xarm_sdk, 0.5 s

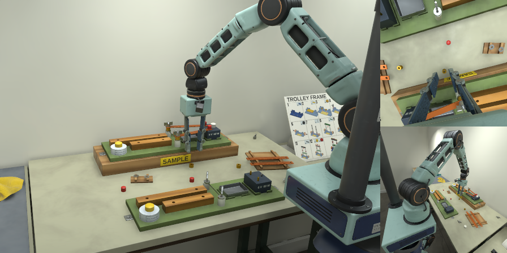R 542 214 94, -1 0 -100, 1 100 0, 34. Base. Camera -573 757 627, 85 -40 -35, -41 -91 4
arm.set_servo_cartesian([542.0, 213.9, 94.1, -179.9, -0.4, 179.2])
arm.set_gripper_position(209)
base.move(0.0, 0.0, 0.0)

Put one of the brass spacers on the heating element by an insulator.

arm.set_servo_cartesian([557.8, 212.5, 63.3, -180.0, 0.1, 179.2])
base.move(0.1, 0.0, 0.0)
